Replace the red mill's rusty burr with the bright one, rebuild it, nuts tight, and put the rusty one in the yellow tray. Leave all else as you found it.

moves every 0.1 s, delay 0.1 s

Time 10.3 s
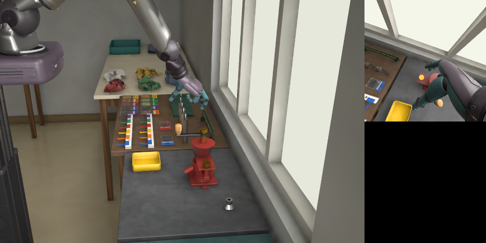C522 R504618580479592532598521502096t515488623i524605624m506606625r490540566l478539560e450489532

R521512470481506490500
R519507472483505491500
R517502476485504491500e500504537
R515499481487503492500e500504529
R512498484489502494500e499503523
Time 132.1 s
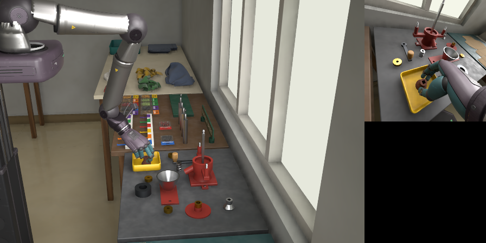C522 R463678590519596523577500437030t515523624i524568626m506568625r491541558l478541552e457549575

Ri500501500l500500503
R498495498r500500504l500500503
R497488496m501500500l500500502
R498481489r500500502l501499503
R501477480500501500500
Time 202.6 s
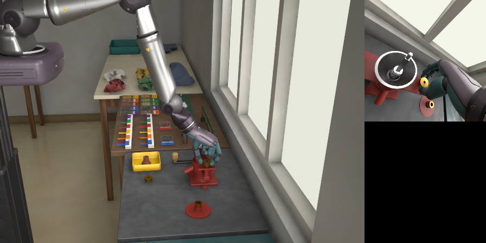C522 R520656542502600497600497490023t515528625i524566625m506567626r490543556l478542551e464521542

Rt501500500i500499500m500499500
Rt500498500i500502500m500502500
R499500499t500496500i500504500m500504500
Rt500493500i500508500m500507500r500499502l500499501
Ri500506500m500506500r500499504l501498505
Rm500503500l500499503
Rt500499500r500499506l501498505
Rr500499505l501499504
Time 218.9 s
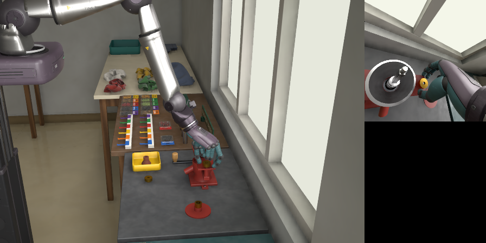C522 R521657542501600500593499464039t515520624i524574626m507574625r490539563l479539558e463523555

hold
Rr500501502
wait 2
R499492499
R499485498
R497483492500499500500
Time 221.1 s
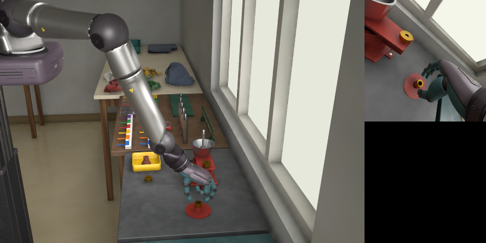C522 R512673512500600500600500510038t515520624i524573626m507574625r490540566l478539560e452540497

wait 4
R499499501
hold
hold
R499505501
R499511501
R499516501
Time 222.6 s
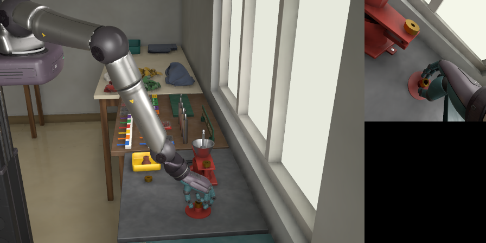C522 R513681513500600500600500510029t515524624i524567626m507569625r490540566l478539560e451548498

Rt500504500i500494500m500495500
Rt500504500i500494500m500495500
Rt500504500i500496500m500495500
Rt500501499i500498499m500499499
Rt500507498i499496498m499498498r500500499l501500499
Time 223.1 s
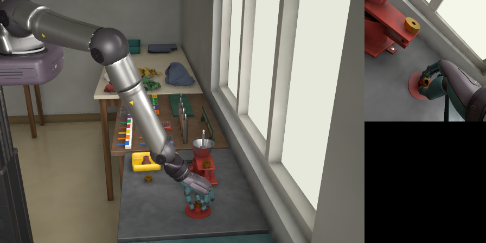C522 R513682513500600500600500510020t515527625i524561626m507562626r490540566l478539560e451549498

Rt501513497i499494498m499496498r500500497l501500497
R499495500t501515496i499493498m499494498
R499487500r500500497
R499476501t502514496i498492497m500492497r500500497l501500497
R498466502
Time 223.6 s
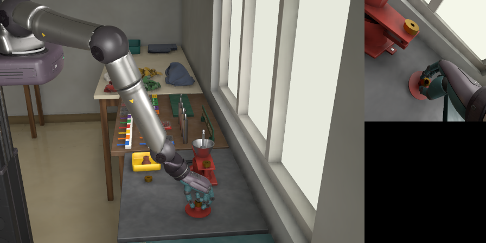C522 R512680513500600500600500510017t515529624i524560626m506563625r490540563l479539557e451548498

R495455505r500500497
R490447511r500500497l500500498
R485441519
R482439527
R482439535t501514496i499492498r500501498l500501498
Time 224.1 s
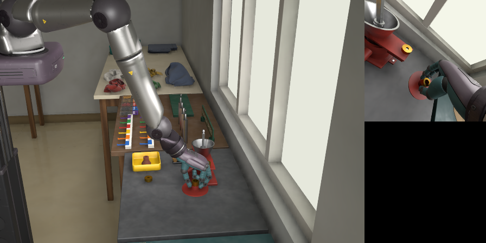C522 R509660517500600500600500510017t515529624i523560625m506562625r490540559l479539553e453528500

R484441541
R489444547
R495448551r499501499l500501499
R503453555
R512459558
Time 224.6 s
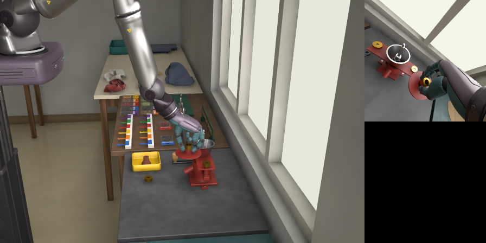C522 R505637535500600500600500510017t515529624i524560626m506562625r490541557l478541551e454503516

R520468558r500502499l500501500
R527477556
R529487549
R528496539
R521504527
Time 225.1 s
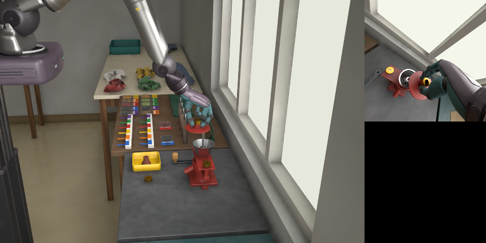C522 R514626558500600500600500510017t515529624i524560626m506562625r490543556l478542551e454493541

R513509514
R505509506
hold
hold
hold
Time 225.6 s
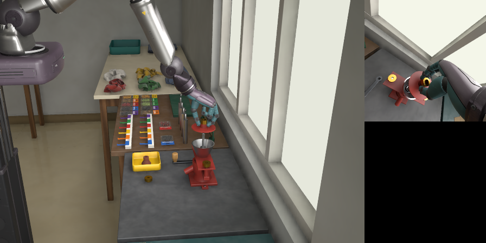C522 R518629563500600500600500510017t515529624i524560626m506562625r490543556l478542551e456497549

hold
hold
hold
R499499498
hold
R499499498
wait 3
R499500500501500499500
R498501500502500498500
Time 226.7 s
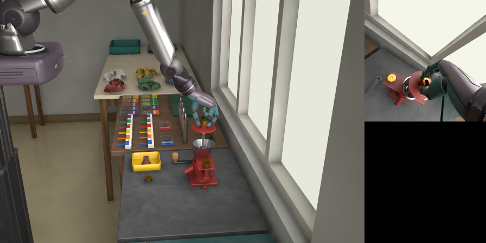C522 R518629563500600500600500510017t515529624i524560626m506562625r490543556l478542551e456497548

R498504499
R498505499
R499506499
R500506499
R499506499
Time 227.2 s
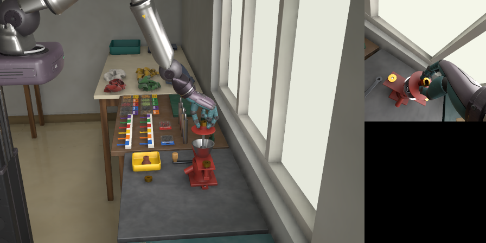C522 R518631563502600502600498510017t515529624i524560626m506562625r490543556l478542551e457499546

R499506499
R499506500
R499506500
R499506500
R499506499
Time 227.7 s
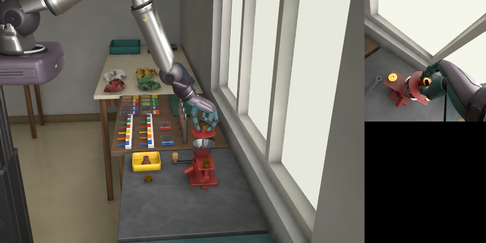C522 R518634563502600502600498510017t515529624i524560626m506562625r490543556l478542551e458502546

R499506499
R499506499
R499506499t503514496i498491497
R499506499
R499506499
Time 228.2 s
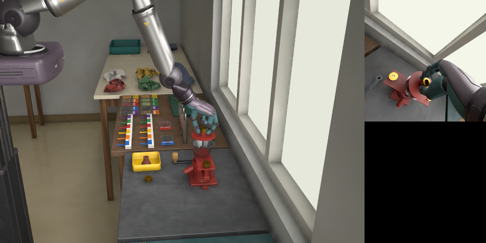C522 R518637563502600502600498510017t515529624i524560626m506562625r490543556l478542551e459504546

R499505499
R499503500
hold
hold
hold
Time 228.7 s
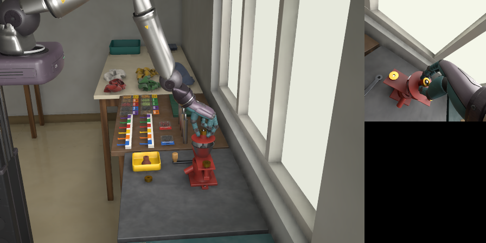C522 R518639563502600502600498510017t516529624i524560626m506562625r490543556l478542551e460506546

R499505499
R499510499t501514496m500494498
R498513499
R499512499t500511497i499494498m500495498
R499508499t501504499i500498499m500498499
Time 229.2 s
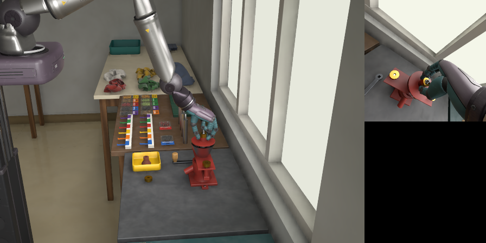C522 R518643563501600502600498510017t515529624i524560626m507562625r490543556l478542551e460509546

R499505499t501499500i500501500m500501500
Rt501497500i500503500m500503500
R499500500t500495500i499505500m500505500
Rt500490500i500514500m500511500r500498504l501498502
Rt500494500i500511500m500509500r500499503l500499503
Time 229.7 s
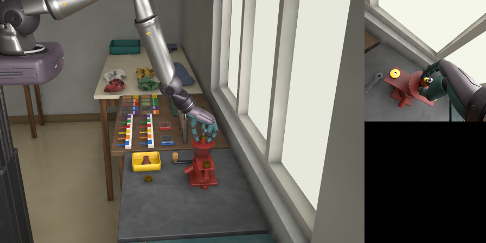C522 R518645563502600502600498510025t516525624i523564626m507566625r490543556l478542551e461511545

Rt500497500m500505500r500498507l501498506
Ri500501500r500500504l500499504
R499494499r500499503
R499484499r500500502l500500502
R499472499r500500502
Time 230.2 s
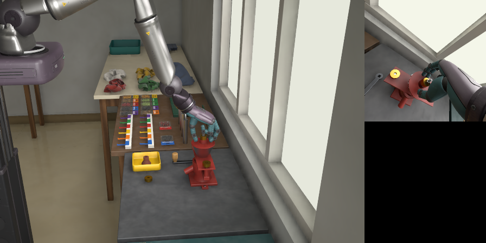C522 R518644563502600502600498510038t516520624i524573626m507573625r490541563l478539557e461511546

R498461500r500500502
R496459503t499501500i500499500m500499500r500500502l501500501
R491463508
R485479516r500499501l500500501
R477499526t500501500e495494525
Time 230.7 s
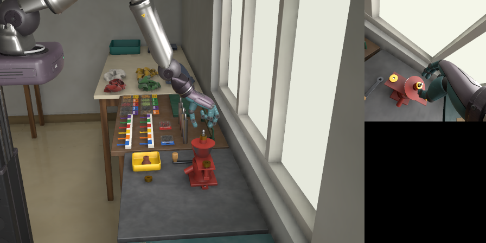C522 R517629564502600502600498510037t515521624i524573626m507572625r490541566l479539559e456498547

R471519534499500501500e501511533
R468534538e505523539
R468544538e507534541
R468550536e508541539
R469553534499501500500e506546539
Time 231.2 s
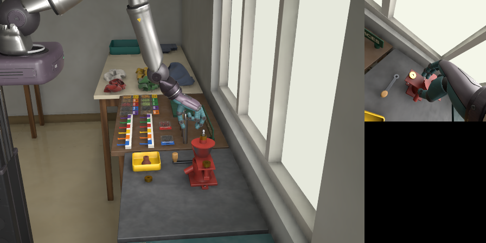C522 R505640579501600501600499510036t515521624i524572626m507572625r490540566l478540559e456502560

R470555533
R473555530
R476553527499500501500
R481545520
R488534512
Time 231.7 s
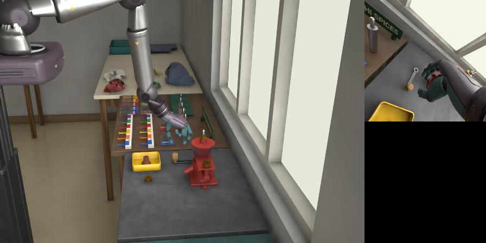C522 R494662592500600500600500509036t515521624i524572626m507572625r490540566l478540559e457522575

R493521505
R497510501
hold
hold
R499500499
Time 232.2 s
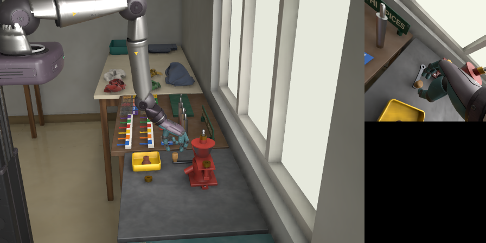C522 R492670594500600499600500509036t515521624i524572626m507572625r490540566l478540559e457531579

hold
R499501499
R500508499
R500516499501500499500t500504500i500494500m500495500
R500521499
R500519499t500504500i500493500m500495500
R499513499t500504501i500493500m500494500
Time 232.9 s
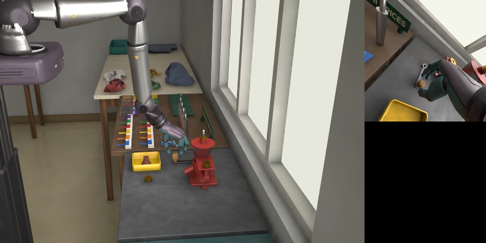C522 R492674594500600500600500509029t515524624i524568626m507569625r490540566l478540559e457536578

Rt500503500i500493500m500495500
Rt500504500i500493500m500494500
Rt500506500i500493500m500494500
Rt500501500i500498499m500494500
Rt500505499i499496499m500498499
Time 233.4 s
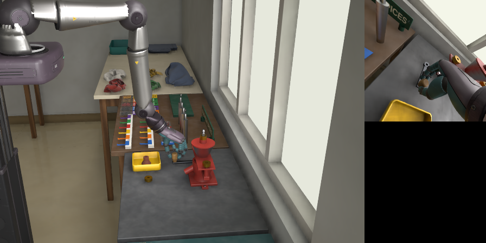C522 R492678594501600500600499509018t515527625i524560626m507561626r490540566l478540559e457539578

R499500499t501511496i499494497m499496497r500501498l501500499
Rt502516495i498492497m499495496r500500497l501500497
R500495499t501512497i499493498m499496498
R500486499r500500497
R500474499t501512497i499493498m500495498r500500497l501500498
R499463499l501501498
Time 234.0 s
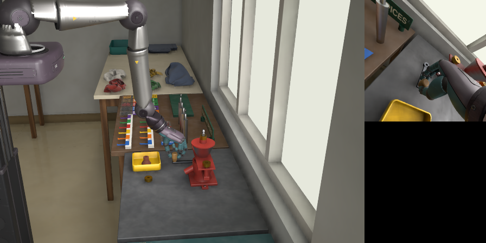C522 R492677594500600500600500509016t515529624i524559626m506561625r490540563l479540556e457538578

R499454498t502513496m500494497r500500497l500501498
R499448497t502514496i498492497m500493497l500500498
R500443492t502515496i498491497r500501497l500500498
R500440485l500500498
R501439476l500501498
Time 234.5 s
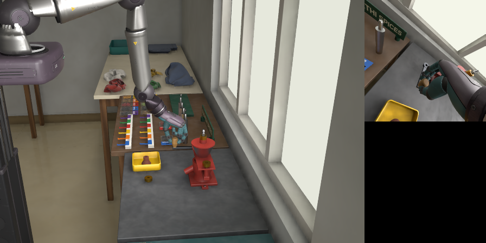C522 R492658593501600500600499509015t515529624i524558626m506561625r490540559l479540553e456520577

R502441469r499501498
R503444462500499500500
R503448457
R504453452t503515496r500502499l500501499
R504458448
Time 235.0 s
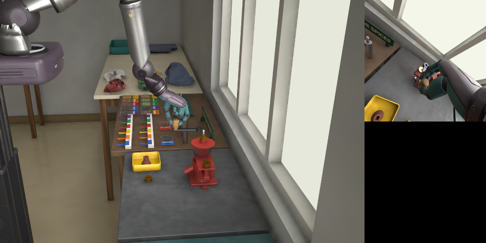C522 R494635581501600500600499510015t515529624i525558626m506561625r490541556l478541551e452497565

R504468450
R503480455
R502493467
R501502481
R500506492
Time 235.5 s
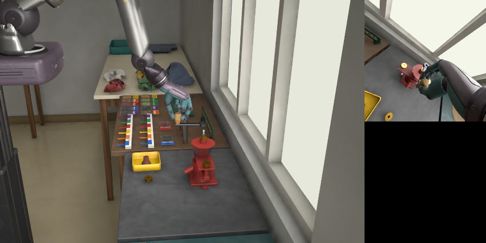C522 R496623562501600500600499510015t515529624i525559626m506561625r490543556l478542550e449486547

R499505497
hold
hold
hold
hold
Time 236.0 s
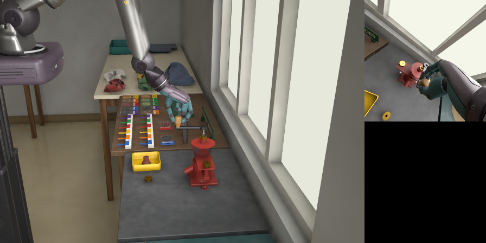C522 R496625560501600500600499510015t515529624i525559626m506561625r490543556l478542550e450487545

R499500500501500499500
R499500500503500496500
R499501500504500495500
R499503500
R500505500
R500505499
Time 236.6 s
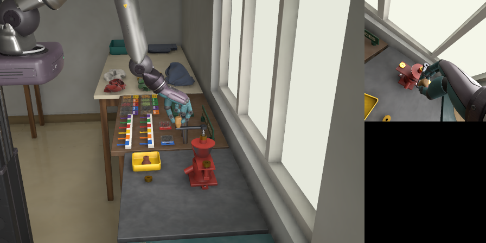C522 R496625560505600504599495510015t515529624i525559626m506561625r490543556l478542550e451489542

R499506499
R499506499
R499505499
hold
hold
